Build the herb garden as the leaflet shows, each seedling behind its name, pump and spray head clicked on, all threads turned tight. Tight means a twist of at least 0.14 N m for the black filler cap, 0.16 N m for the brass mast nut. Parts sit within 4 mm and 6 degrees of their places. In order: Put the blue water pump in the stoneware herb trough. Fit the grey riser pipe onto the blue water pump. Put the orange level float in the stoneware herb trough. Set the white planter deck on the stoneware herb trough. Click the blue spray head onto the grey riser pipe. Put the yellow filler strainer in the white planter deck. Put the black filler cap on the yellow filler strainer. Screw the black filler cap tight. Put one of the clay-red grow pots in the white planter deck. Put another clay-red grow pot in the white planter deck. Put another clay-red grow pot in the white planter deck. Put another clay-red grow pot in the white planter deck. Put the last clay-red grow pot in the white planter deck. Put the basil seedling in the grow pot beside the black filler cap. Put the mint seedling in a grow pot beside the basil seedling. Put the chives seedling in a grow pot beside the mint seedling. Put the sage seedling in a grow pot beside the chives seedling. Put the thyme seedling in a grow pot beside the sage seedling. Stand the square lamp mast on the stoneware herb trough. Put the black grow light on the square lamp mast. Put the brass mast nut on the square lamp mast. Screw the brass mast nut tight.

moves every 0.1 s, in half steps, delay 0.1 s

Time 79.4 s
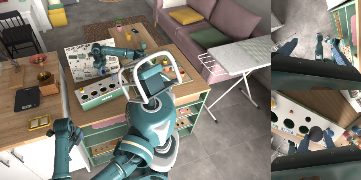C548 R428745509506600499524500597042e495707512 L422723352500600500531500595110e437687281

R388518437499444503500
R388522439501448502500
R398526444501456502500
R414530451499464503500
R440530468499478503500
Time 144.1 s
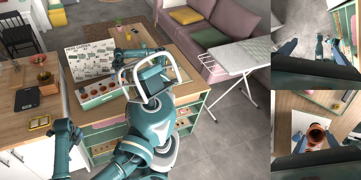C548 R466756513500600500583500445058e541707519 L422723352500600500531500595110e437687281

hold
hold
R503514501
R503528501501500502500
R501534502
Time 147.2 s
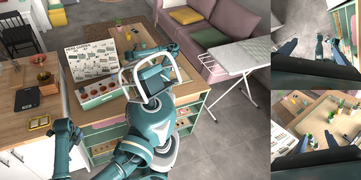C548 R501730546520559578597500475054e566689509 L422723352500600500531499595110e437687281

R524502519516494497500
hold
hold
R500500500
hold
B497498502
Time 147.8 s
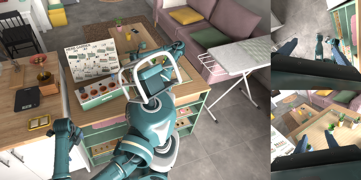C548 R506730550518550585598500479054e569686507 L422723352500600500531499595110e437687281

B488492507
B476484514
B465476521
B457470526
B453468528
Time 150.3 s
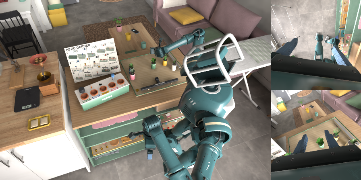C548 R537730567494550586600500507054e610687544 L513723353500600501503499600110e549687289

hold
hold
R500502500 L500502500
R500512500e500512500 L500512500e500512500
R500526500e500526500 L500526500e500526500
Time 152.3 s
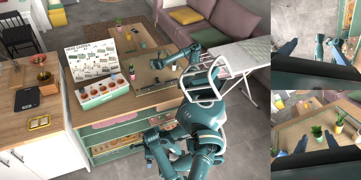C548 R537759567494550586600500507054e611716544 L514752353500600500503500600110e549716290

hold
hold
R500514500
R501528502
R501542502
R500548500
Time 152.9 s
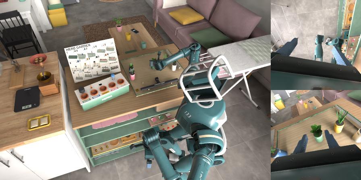C548 R538763567494550586600500507054e609716544 L514753353500600501503499600110e549716290

R500542500
R500532500
R500518500
hold
hold
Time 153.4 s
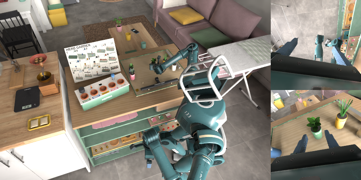C548 R537772567494550586600500507054e607717545 L514753353500600501503499600110e549716290

hold
R500506513501500502500
R499514528
R498522539
R498524545
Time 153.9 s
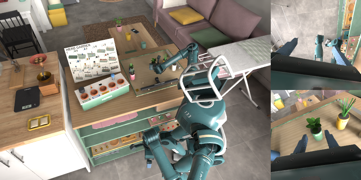C548 R537775572493550587600501507054e607717545 L514753353500600501503499600110e549716290

R499524540498500501500
R498518530
R499510517
hold
hold
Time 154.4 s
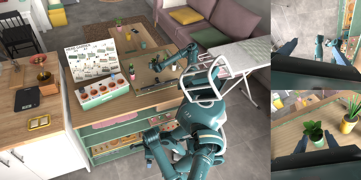C548 R537779579493550586600501507054e607717545 L514753353500600501503499600110e549716290

R499500498500500500496
hold
R500500500500500500496
hold
R500500500500500500496
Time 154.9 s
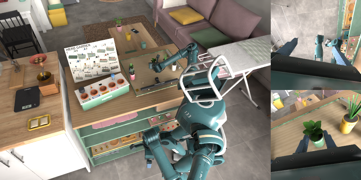C548 R537779579493550586600501507046e607717545 L514753353500600501503499600110e549716290

hold
R500500500500500500496
hold
R500500500500500500496
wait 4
R498500501
hold
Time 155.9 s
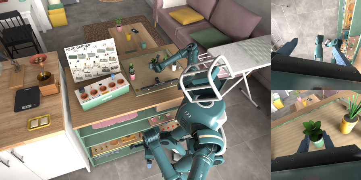C548 R537779579493550586600501507039e607717545 L514753353500600501503499600110e549716290

hold
hold
R500482500
R499464498
R492460488500498500500
R479468475500496500500
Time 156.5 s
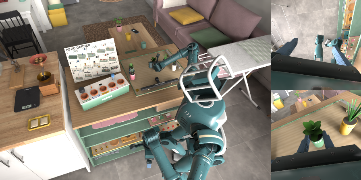C548 R536774579493550586600501507039e608716544 L514753353500600501503499600110e549716290

R458476451502492499500
R441480427502486499500
R432480407500480500500
R432480399500478500500
R439482402500480500500
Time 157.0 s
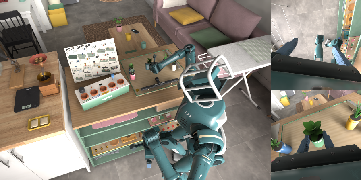C548 R523767560482550585598501520039e597725547 L514753353500600500503500600110e549716290

R449486414500482500500
R464490436500486500500
R475494458500490500500
R483496468500492500500
R483496470500492500500
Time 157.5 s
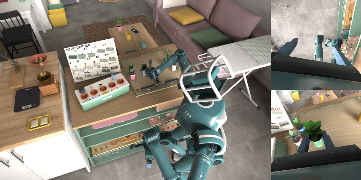C548 R513764542471550582594501533039e584735548 L514753353500600500503500600110e549716290

R487496473500494500500
R487498475500494500500e476502498
R487498475500494500500e474486498
R485498474500494500500e472478499
R484498472500494500500e472476497 Le501498502
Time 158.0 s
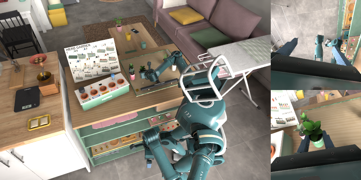C548 R509763534466550580592501538039e577734547 L514753353500600500503500600110e549716289

R483498470498492501500e469476496
R476496455498488501500e457472491 Le502500499
R467494433500484500500e434464480
R451492413500478500500e416464471
R439492396500474500500e401460458
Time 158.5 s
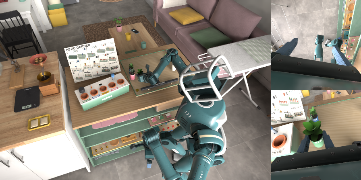C548 R502762521458549576588501548039e562726542 L514753353500600500503500600110e549716290

R432492386500470500500e399442446
R427490385500468500500e407426432
R420486390500466500500e422424427
R414486396497466499500e436450431
R406486403497466499500e448472442
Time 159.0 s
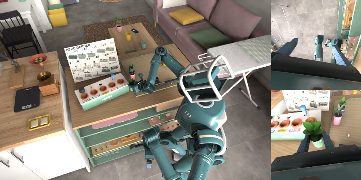C548 R483759491438549561570500571039e539710524 L514753353500600500503500600110e549715290

R396484413498466501500e457486449
R388480426498466501500e467494458
R383480441498466501500e473498465
R376480458498468501500
R371480474500472500500
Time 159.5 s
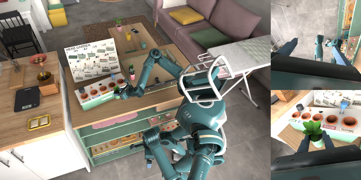C548 R454754470423550540547500588039e530707512 L514753353500600500503500600110e549716290

R368480490500476500500
R368482503498478501500e474516469
R369484517499480503500e476516466
R372488529501482502500e470532462
R385494535500486500500
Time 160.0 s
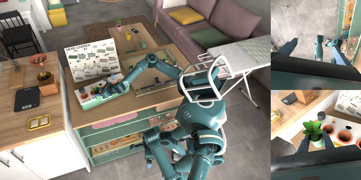C548 R419749469417550524528500596039e522712502 L514753353500600500503500600110e549715290

R399504539498490501500
R419510534499492503500
R446518527
R472518518
R489512512
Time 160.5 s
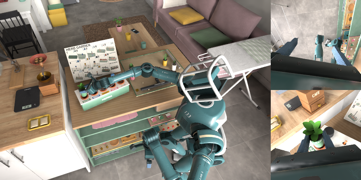C548 R398750475415550518521501598039e516721489 L513753353500600500503500600110e549715289

hold
hold
hold
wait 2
R499500503500498500500
hold
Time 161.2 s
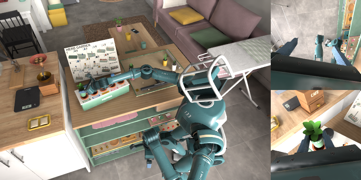C548 R397751476415550518521500598039e516722489 L514753353500600501503499600110e549715289

hold
hold
R505504496501500497500
R510508492
R508510493502500499500
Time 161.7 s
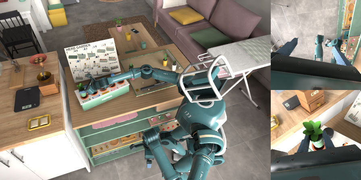C548 R398752476415551517520500598039e516722490 L514753353500600501503499600110e549715289

R505514496
R504524499
R503532501
R501536502
R498538501
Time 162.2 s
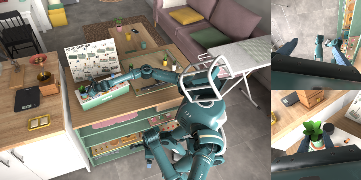C548 R399759475415550518520499598039e516724491 L514753353500600501503499600110e549715289

R498534501
R500532500
R502518499
hold
hold
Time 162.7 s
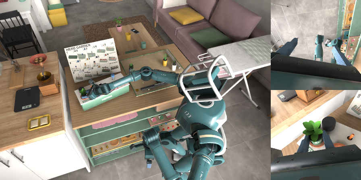C548 R399764475415550518520499598039e516727491 L514753353500600501503499600110e549715289

hold
R500502500501502497512
hold
R500502500500500500500
hold
R508494499
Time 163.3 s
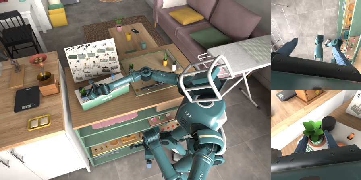C548 R399765475416550518521499598051e516727491 L514753353500600501503499600110e549715289

R521486495
R540474495
R560464496500498500500e530456564
R575464515500494500503e545456584
R582468542500488500500e565466603
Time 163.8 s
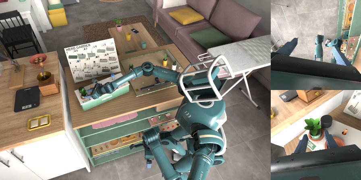C548 R409759475415550517519499598051e522719505 L513753353500600501503499600110e549715289

R587476563499480498500e580480612
R590476573499476498500e597484611
R592476577500474500500
R587476576500472500500
R580478574498470501500
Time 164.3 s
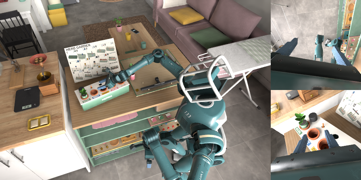C548 R433753493414550501500498600054e547716533 L514753353500600501503499600110e549716289

R574478570497470499500
R568480563499472498500
R562480559500474500500
R559482560500476500500
R557482561500476500500
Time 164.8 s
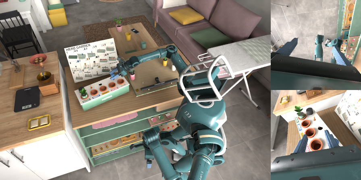C548 R451747511416551480476499597054e571722545 L514753353500600501503499600110e549716289

R557482563498474501500
R562482570498470501500
R567482579501468502500
R571484586501468502500
R573492591499468503500
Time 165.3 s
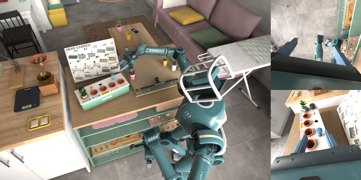C548 R466743528423551461455500589054e583728547 L514753353500600501503499600110e549716289

R573500596498468501500
R570514599500470500500
R565530596500474500500
R558554590500478500500
R549578581500482500500e447492493
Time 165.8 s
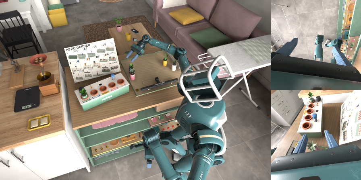C548 R486746557437549440431500573054e582729547 L514753353500600501503499600110e549716289

R534594562502488499500e442498492
R520596540502494499500
R511584520
R505562509
R501536504
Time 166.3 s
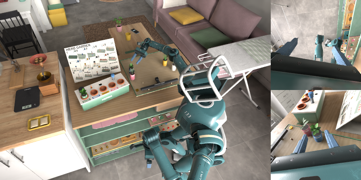C548 R493769569442549435426500567054e571732546 L514753353500600501503499600110e549716289

hold
hold
R500500500
hold
R496504495
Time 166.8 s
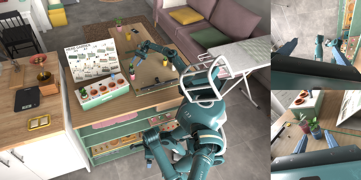C548 R493772569442550436426500567054e571732545 L514753353500600501503499600110e549716290

R489510485502498499500
R481518475
R474524467
R474524469499500498500
R476520474
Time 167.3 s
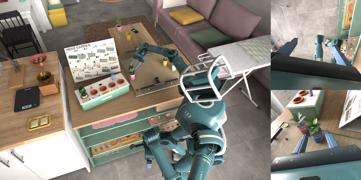C548 R489776563443551435425500566054e572732546 L514753353500600501503499600110e549716290

R483514482
hold
hold
hold
R500500500502500499496
hold
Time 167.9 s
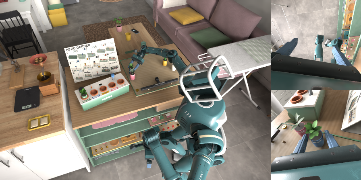C548 R486779560443551435425500566054e571733545 L514753353500600501503499600110e549716290

R500500500500500500496
R500500500
R500500500500500500496
hold
R500500500500500500496
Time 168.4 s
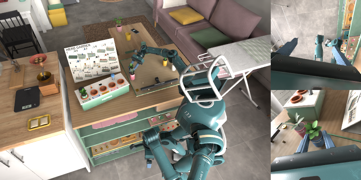C548 R486779560443551436425500566042e571733546 L514753353500600501503499600110e549716290

hold
R500500500500500500496
hold
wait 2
R500482500
R500460500
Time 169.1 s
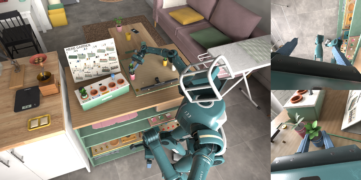C548 R486777560443551436425500566039e572732546 L513753353500600500503500600110e549716290

R499432498
R497410497
R484396491
R468394479
R442410461498504501500
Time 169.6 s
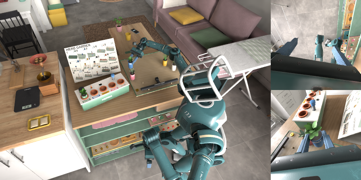C548 R483754558443551436425500566039e573727546 L514753353500600500503500600110e549716290

R421428447498506501500e462468488
R407448437500508500500e452470485
R400460430500508500500e448472478
R402474423500510500500
R403480421500510500500
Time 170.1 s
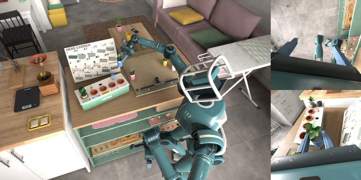C548 R459740540439551440430500571039e560719541 L514753353500600500503500600110e549716289

R406486418498512501500
R408492415498512501500
R412494410501512502500
R416496408501512502500
R418498403500512500500
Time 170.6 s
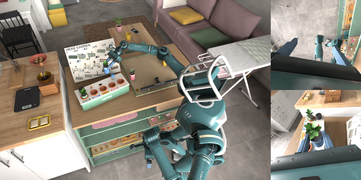C548 R437737519433551446437500578039e549717534 L513753353500600500503500600110e549716290

R422506402500510500500e443482450
R428516400500510500500
R435526402498510501500
R446546415500508500500
R461558435
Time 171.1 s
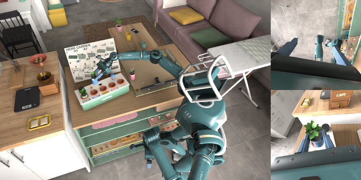C548 R417742490428550452444500583039e532714518 L514753353500600500503500600110e549716290

R480554465
R491542486498502501500
R499522496
hold
hold
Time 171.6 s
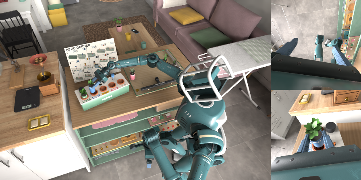C548 R414751485427550452445500584039e529719516 L514753353500600501503499600110e549716290

R500500500
hold
R504506499502500499500
R508510499504500499500
R509514501504500501500
R506516500
R502526499502500499500
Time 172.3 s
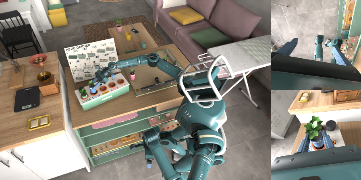C548 R415753484427551454445498584039e530719518 L514753353500600501503499600110e549716289

R501532502
R500536500
R501538502
R498536501
R498530501
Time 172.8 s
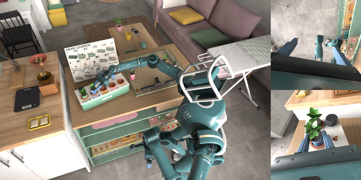C548 R416762485428552454445498584039e529724518 L514753353500600501503499600110e549716289

R500518500
hold
hold
hold
R500502500500500500512
hold
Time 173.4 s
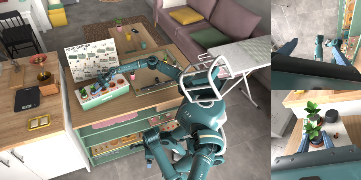C548 R415765485428551454445498584039e529725518 L514753353500600501503499600110e549716289

hold
hold
R508494504
R521484512
R537468523
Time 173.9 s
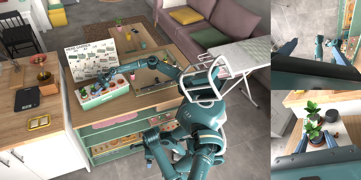C548 R417765485428551454445498584051e531724520 L513753353500600501503499600110e549716289

R551450533
R562440540500500500503e563452548
R573444547
R586456555499500498500
R598470564
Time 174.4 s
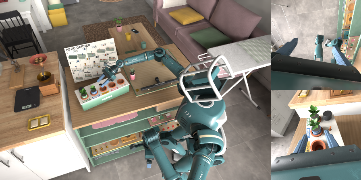C548 R433752496427551454446498584054e549714534 L514753353500600501503499600110e549715289

R606480569500502500500e611522559
R609488571e615546554
R609492573500502500500
R610496575499502498500
R610500575499502498500
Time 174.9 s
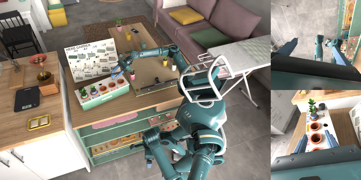C548 R461748515426551456448498585054e580725547 L514753353500600501503499600110e549716289

R609502573500502500500
R609504573500502500500
R609504573500502500500e582574487
R610506575500502500500
R610506575499502498500
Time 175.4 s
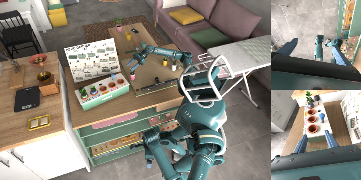C548 R490748535425550458450499587054e605744545 L514753353500600501503499600110e549715289

R610506575499502498500
R610506575500502500500e552542474
R610508575500504500500e543542473
R609506573e535528478
R611506572499502498500e531516481
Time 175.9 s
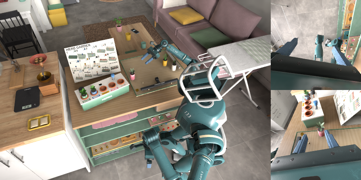C548 R519750555423550460453499588054e618756538 L514753353500600501503499600110e549716289

R611506572499502498500e526508485
R610506575500502500500e521502488
R612506574500502500500e515494495
R611510572500502500500e521474499
R611514572e528450501
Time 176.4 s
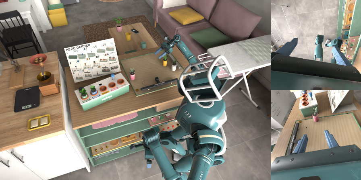C548 R545751573422550461455500589054e623757536 L514753353500600501503499600110e549716289

R604522570500502500500e523440505
R597534566e508440510
R577552552502502499500e498460511
R549568532
R522568516
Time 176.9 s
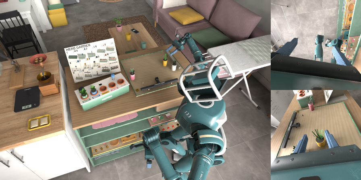C548 R572762591422550462457500590054e626745538 L514753353500600501503499600110e549715289

R506556506
R501536502
hold
hold
hold
